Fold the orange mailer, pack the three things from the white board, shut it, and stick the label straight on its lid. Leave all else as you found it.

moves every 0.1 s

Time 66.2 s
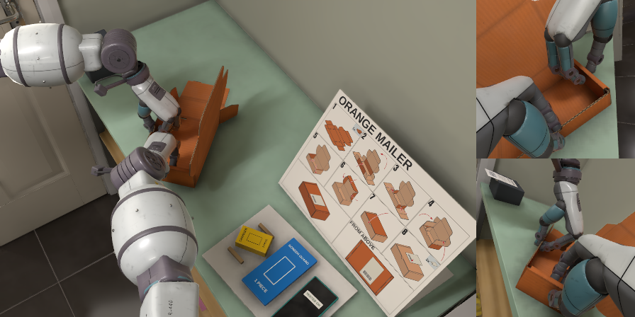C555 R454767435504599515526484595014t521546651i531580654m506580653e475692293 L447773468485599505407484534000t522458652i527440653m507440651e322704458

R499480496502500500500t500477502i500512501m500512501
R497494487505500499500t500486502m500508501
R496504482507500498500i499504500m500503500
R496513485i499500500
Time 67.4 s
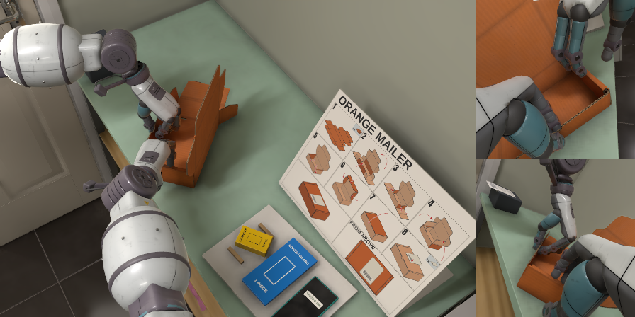C555 R453765429507596526525473593046t521525654i530592655m506591654e473696283 L447773468485599504407484534000t522458652i527440653m507440651e323704458

R501511500m500500502 L497514500
Ri501498500
hold
hold
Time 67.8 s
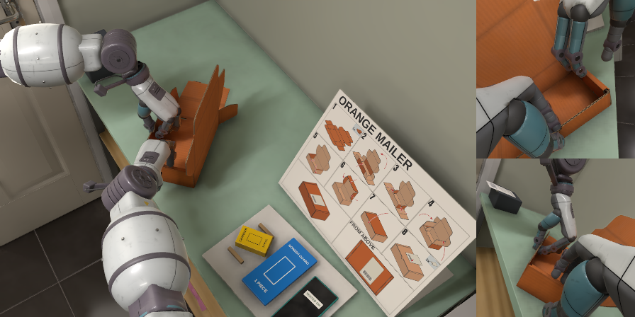C555 R453765429507596526525473593046t521525654i530592655m506591654e473696282 L447773468485599505407484534000t522458652i527440653m507440651e323704458

hold
Ri500497500
hold
hold
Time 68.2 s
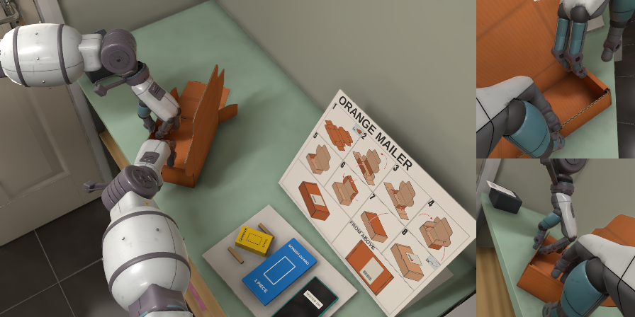C555 R453766429507596526525473593046t521525654i530592655m506592655e473696282 L447773468485599504407484534000t522458652i527440653m507440651e322704458

Rm500498501e497505501
Rm500498500e491516497
Ri499496500e486525494
R501509500m500497500e483528493
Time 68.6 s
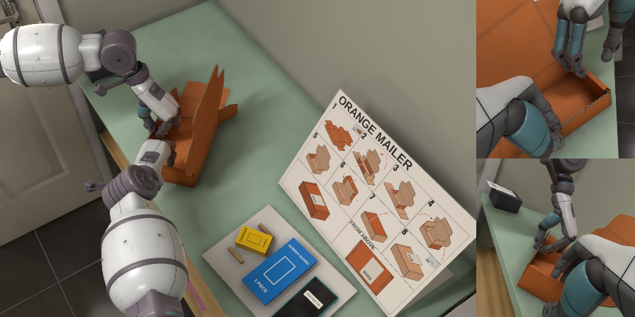C555 R453766429507597525525474593046t521525654i530591655m506592655e470701281 L447773468485599505407484534000t522458652i527440653m507440651e322704458

Rm500497500e481529493
Re479529494
Rm500498499e478530495
Re477529495
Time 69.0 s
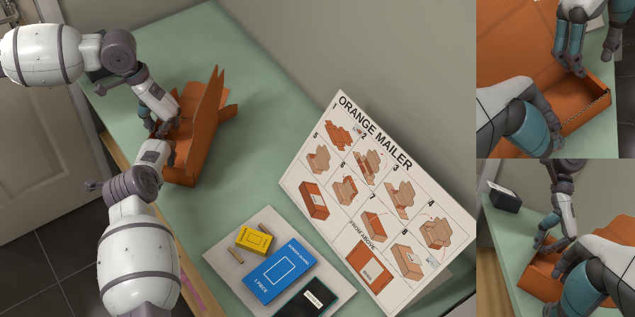C555 R453766430507597525525474593046t521525654i530591655m506591655e463712278 L447773468485599505407484534000t522458652i527440653m507440651e322704458

Rm500498499e475530496
Re474530497
Re472531498
R501508499e471531500
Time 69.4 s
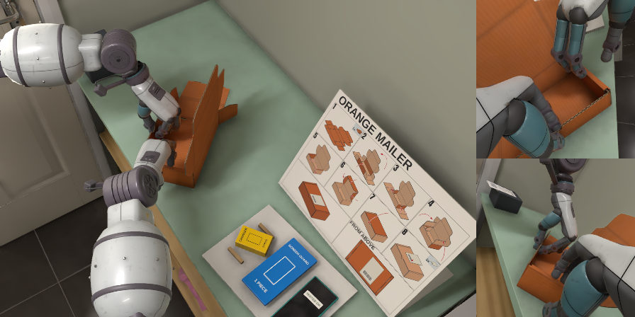C555 R453766430506597525525474593046t521525654i529591655m506591655e453723277 L447773468485599505407484534000t522457652i527440653m507440651e322704458

Rm500497500e469530501
Re467529503
Rm500497499e465529504
Re472523504
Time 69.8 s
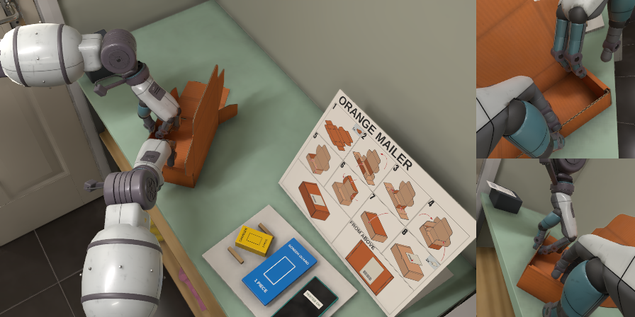C555 R453766429506597525525474593045t521525654i530591655m506591655e441734278 L447773468485599505407484534000t522458652i527440653m507440651e322704458

Ri501496499
hold
hold
R504492495497497500500m500497500
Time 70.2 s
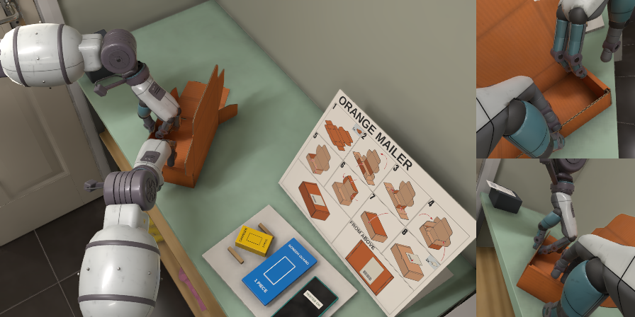C555 R453766429507597525525474593045t521525654i531591654m506591654e437737278 L447773468485599505407484534000t522458652i527440653m507440651e322704458

R509475491496494501500
R517465490495490501500i499496500
R522467492494486501500i499502500m500501500
R524474493494483501500i499503501
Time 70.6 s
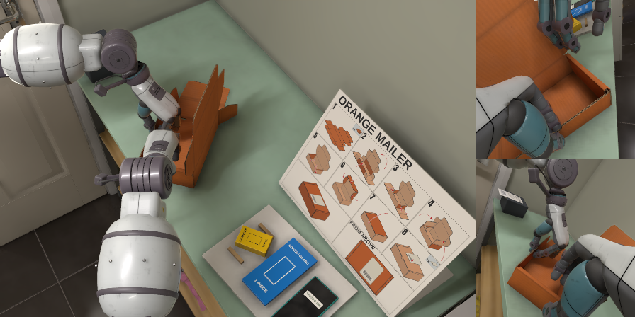C555 R459753425504598519510481598043t521525654i530588654m506589654e449727277 L447772468485599505407484534000t522457652i527440653m507440651e322704458

R524480494495482502500m500502500
R523490495497481502500
R523497495498481501500
R523502495499480501500
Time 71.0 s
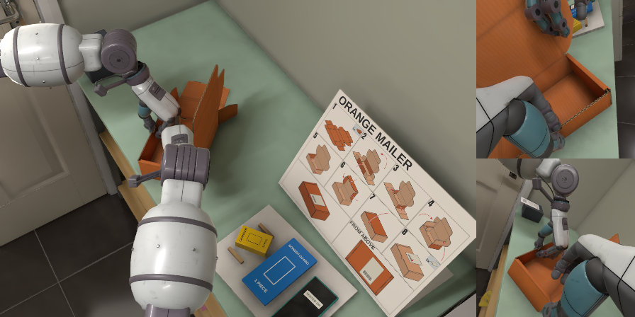C555 R466749423499599516488484598045t521525654i529590655m506590654e460715278 L447772468485599505407484534000t522457652i527440653m507440651e322704458

R522501498500481501500
R519501506500484501500
R514501515500490501500
R506500519500500501500
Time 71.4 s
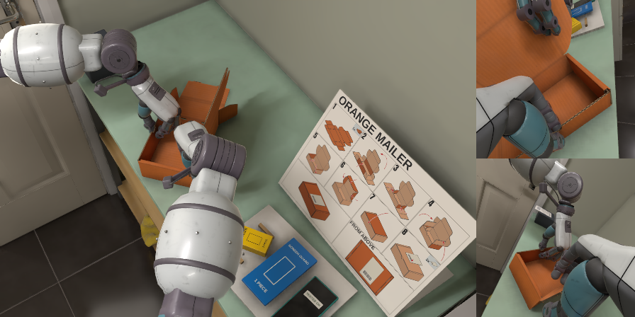C555 R473748425495599516467483593045t521525654i529590655m506590654e464711284 L447772468485599505407484534000t522457652i527440653m507440651e322704458

R499501517499509500500m500501501
R494500511499516500500
R492500508499518500500
R490500508500519500500
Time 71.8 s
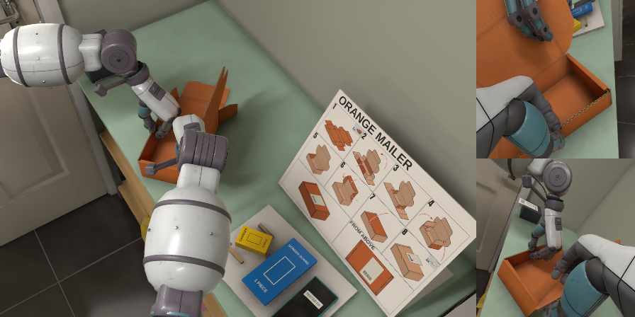C555 R471747429498599515487485598047t520524654i529590655m506591655e462713285 L447772468485599505407484534000t522457652i527440653m507440651e322704458

R489500511500519500500
R486501517500517500500t501503499
R485501524500514500500t502504499
R486504532500506500500t502506499
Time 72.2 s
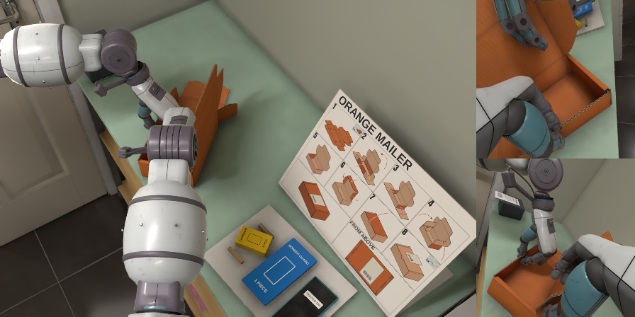C555 R467746434501599515507485599049t521521653i529590655m506591655e458718289 L447772467485599505407484534000t522457652i527440653m507440651e322704458

R492506537500498500500t502507499m500500499
R501506533500489500500t501508499
R510505526500484500500
R517504517501481500500t501508499
